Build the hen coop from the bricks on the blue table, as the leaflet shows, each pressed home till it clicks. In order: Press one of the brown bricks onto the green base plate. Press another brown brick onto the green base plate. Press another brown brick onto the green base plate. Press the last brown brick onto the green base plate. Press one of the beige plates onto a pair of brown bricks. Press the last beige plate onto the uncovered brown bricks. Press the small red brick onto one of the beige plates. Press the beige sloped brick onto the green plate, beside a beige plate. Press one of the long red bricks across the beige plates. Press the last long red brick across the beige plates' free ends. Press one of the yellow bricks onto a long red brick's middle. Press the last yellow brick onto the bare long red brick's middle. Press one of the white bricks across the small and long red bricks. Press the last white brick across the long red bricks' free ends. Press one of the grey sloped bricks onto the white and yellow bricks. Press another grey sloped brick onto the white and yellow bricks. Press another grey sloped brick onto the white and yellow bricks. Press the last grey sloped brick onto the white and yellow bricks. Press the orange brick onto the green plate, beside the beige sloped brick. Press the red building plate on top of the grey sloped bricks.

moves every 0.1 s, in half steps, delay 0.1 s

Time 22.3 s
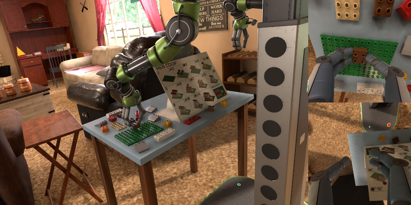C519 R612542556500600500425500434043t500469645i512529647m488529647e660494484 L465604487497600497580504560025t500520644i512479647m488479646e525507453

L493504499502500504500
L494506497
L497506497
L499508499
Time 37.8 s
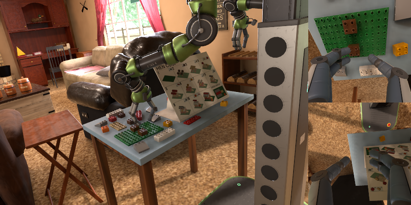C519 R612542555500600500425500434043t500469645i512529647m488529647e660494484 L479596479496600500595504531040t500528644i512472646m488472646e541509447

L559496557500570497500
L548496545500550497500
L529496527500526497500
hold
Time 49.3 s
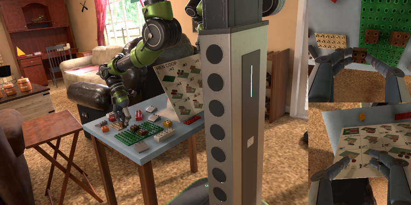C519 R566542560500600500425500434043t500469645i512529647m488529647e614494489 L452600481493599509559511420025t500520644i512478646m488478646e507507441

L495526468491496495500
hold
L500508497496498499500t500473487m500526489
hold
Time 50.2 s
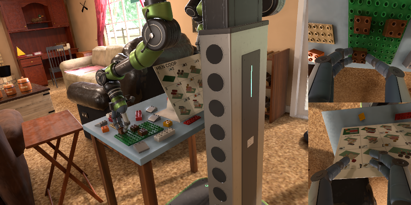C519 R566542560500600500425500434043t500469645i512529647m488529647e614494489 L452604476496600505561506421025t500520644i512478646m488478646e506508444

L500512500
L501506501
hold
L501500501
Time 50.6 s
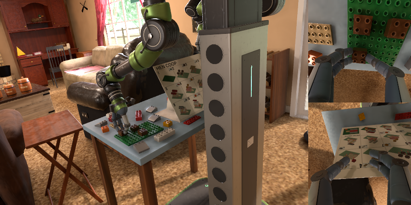C519 R566542560500600500425500434043t500469645i512529647m488529647e614494489 L452606477496600505561506421025t500520644i512478646m488478646e505508444

L499500501
L497500500
L497500497
L498500496
L501500496
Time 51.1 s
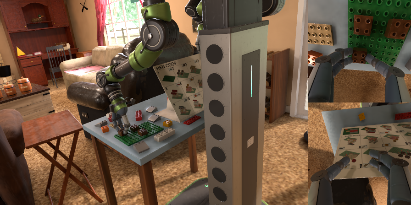C519 R566542560500600500425500434043t500469645i512529647m488529647e614494489 L452606477496600505561506421025t500520644i512478646m488478646e505508444

L503500497
L504502498
hold
L501504501
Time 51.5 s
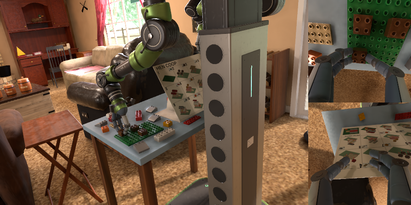C519 R566542560500600500425500434043t500469645i512529647m488529647e614494489 L452606476495600505561506421025t500520644i512478646m488478646e505508444

L503510500t500473488i500527488m500527488
L503514500
L504520498
L504522498
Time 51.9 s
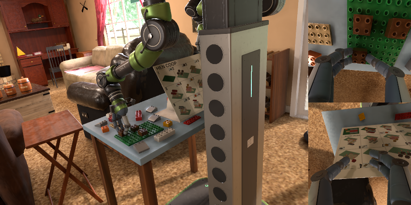C519 R566542560500600500425500434043t500469645i512529647m488529647e614494489 L452607476495600505561507421025t500520644i512479646m488479646e505508444

hold
Lt500471486i500525491m500525491
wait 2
L503510500t500476489i500522492m500522492
L500502500500500500500t500483493i500515495m500515495
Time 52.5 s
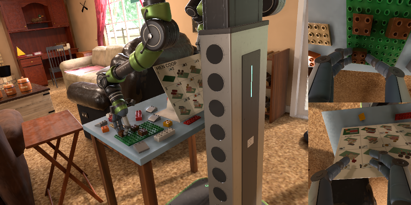C519 R566542560500600500425500434043t500469645i512529647m488529647e614494489 L452607476495600505561507421025t500520643i512478646m488478646e505508444

L500502500t500494498i500506499m500505499
Lt500501500i500499500m500499500
Lt500502500i500498500m500498500
hold
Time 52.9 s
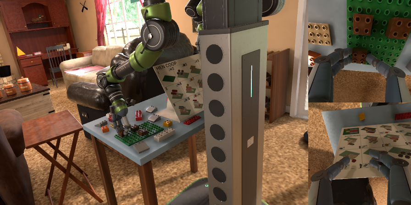C519 R566542560500600500425500434043t500469645i512529647m488529647e614494489 L452607476495600505561507421029t500522643i512476646m488476646e505508444

hold
L500496500
L500482500
L500464500500502500500
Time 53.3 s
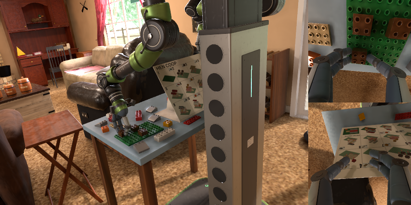C519 R566542560500600500425500434043t500469645i512529647m488529647e614494489 L452607476495600505561507421031t500523643i512475646m488475646e505508444

L499448507500510500500
L496442521499522499500t500504501i500496500m500496500
L490446554499542499500t500506501
L483454585497562497500t500506501i500496500m500496500
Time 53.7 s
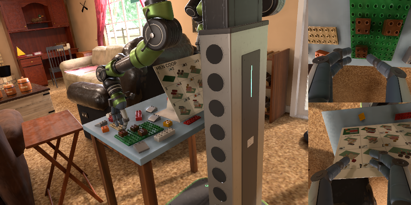C519 R566542560500600500425500434043t500469645i512529647m488529647e614494489 L451597480496600505551506414036t500526644i512473646m488473646e506508442

L478464614497574497500t500504501
L476474625496580499500
L476486634496580499500
L476494634496580499500
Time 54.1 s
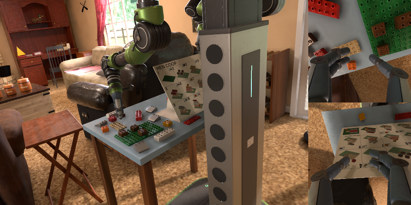C519 R566542560500600500425500434043t500469645i512529647m488529647e614494489 L447592500499600503508503400042t500530645i512471646m488471646e495509450

L477500635499580499500
L477506632499582499500t500501500
L479514628497580500500
L478524617499576501500
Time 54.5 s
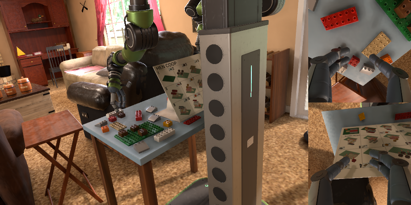C519 R566542560500600500425500434043t500469645i512529647m488529647e614494489 L443594524501600501460501408043t500530645i512471646m488471646e486507467

L484532590499564501500
L490534557499548501500
L497524527501528501500
L500512508501514501500
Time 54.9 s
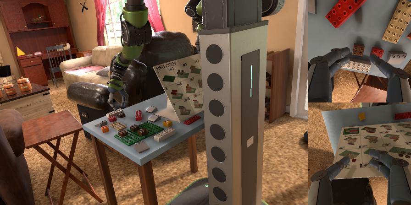C519 R566542561500600499425500434043t500469645i512529647m488529647e614494489 L441599536500600499433500426043t500531645i512471646m488471646e483504479

hold
hold
hold
L499514499
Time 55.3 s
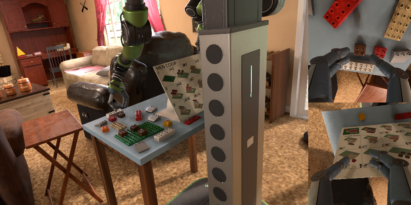C519 R566542560500600500425500434043t500469645i512529647m488529647e614494489 L441599536500600500431500427043t500531645i512471646m488471646e483504479

L499528499
L500538497
L500540497
L501532499
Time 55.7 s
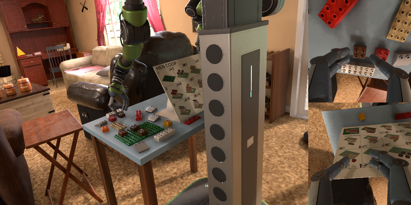C519 R566542560500600500425500434043t500469645i512529647m488529647e614494489 L441605536500600500432500427043t500531645i512471646m488471646e481503483

L501522499
hold
hold
hold
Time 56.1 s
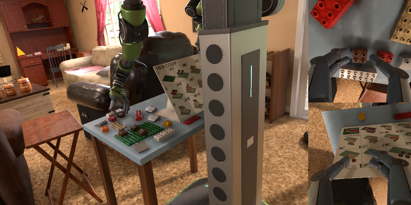C519 R566542560500600500425500434043t500469645i512529647m488529647e614494489 L441608536500600500432500427043t500531645i512471646m488471646e480502485

Lt500497500i500503500m500503500
Lt500489500i500511500m500511500
Li500511500m500511500
Lt500490500i500510500m500510500
Lt500493497i500505498m500505498
Lt500481491i500514494m500514494
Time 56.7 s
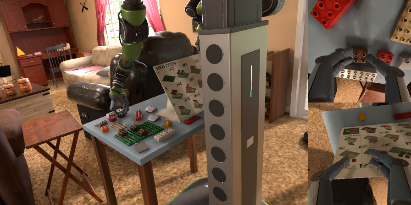C519 R566542560500600500425500434043t500469645i512529647m488529647e614494489 L441608536500600500432500427028t500523646i512478647m488478647e480502485

Lt500470484i500523490m500523490
Li500524490m500524490
Lt500471486i500526490m500526490
Li500526489
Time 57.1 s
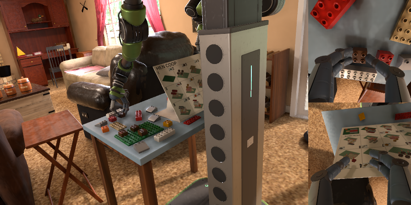C519 R566542560500600500425500434043t500469645i512529647m488529647e614494489 L441608536500600500432500427025t500520644i512478646m488478646e480502485

Lm500526489
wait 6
L500488497
L500476497
L501462496
L503454494
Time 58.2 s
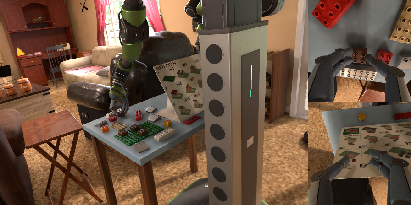C519 R566542560500600499425500434043t500469645i512529647m488529647e614494489 L441606536500600500432500427025t500520644i512478646m488478646e481503482

L508448477503502500500
L513450457503504500500
L520456429501506499500
L524464410501506499500
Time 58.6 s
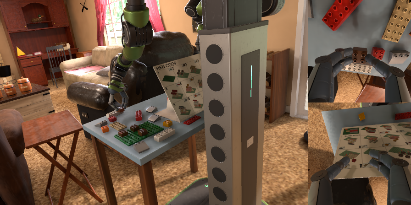C519 R566542560500600499425500434043t500469645i512529647m488529647e614494489 L442597532500600501431501428025t500520644i512478646m488478646e486507470

L529474393501506499500
L532480384501506499500
L534486379501506499500t500472487
L534490376501506499500
